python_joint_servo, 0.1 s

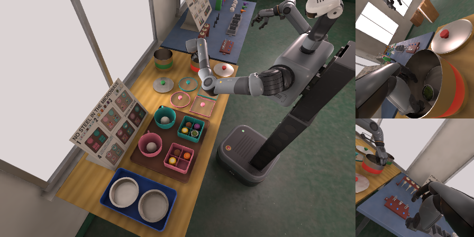R joints -16 52 35 130 75 -72 -8, 467 -419 237, 24 8 -97, 91 34 25, 26, tips 17 17 123, 26 76 125, 6 43 74, -13 41 66. L joints 53 27 -44 75 73 -61 -54, 672 6 80, 29 -1 -96, -1 100 -2, 30, tips 17 -14 124, 26 -78 125, 6 -44 74, -13 -40 66. Torso joints 628. Base. Camera -39 942 1026, 39 -40 -83, -73 -69 -1
right.servo_j([-0.279, 0.910, 0.602, 2.263, 1.311, -1.252, -0.139])
right.gripper.move(0.026)
right.move_thumb(0.017, 0.017, 0.123)
right.move_index(0.026, 0.076, 0.125)
right.move_middle(0.006, 0.043, 0.074)
right.move_ring(-0.013, 0.041, 0.066)
left.servo_j([0.928, 0.468, -0.773, 1.308, 1.281, -1.061, -0.947])
left.gripper.move(0.030)
left.move_thumb(0.017, -0.014, 0.124)
left.move_index(0.026, -0.078, 0.125)
left.move_middle(0.006, -0.044, 0.074)
left.move_ring(-0.013, -0.040, 0.066)
torso.move(0.628)
base.move(0.000, 0.000, 0.000)

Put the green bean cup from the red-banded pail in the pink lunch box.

right.servo_j([-0.267, 0.919, 0.586, 2.247, 1.308, -1.248, -0.137])
right.move_ring(-0.013, 0.041, 0.067)
left.servo_j([0.918, 0.426, -0.795, 1.217, 1.285, -1.032, -1.003])
left.gripper.move(0.031)
left.move_index(0.026, -0.079, 0.125)
